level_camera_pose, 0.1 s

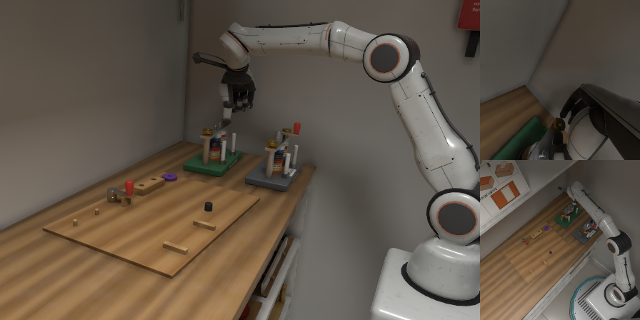R -14 302 1289, 0 100 0, 6 0 100, 18, tips 23 38 154, 24 94 157, 9 62 100, -14 56 89, -30 56 80. Base. Camera 1276, 3 31 95, 100 -9 0
R497575572500600500506500600018t500500500i500500500m500500500r500500500l500500500 B500500500

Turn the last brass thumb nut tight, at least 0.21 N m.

R497575573500600500493500600018m499500504r500500503l501499502
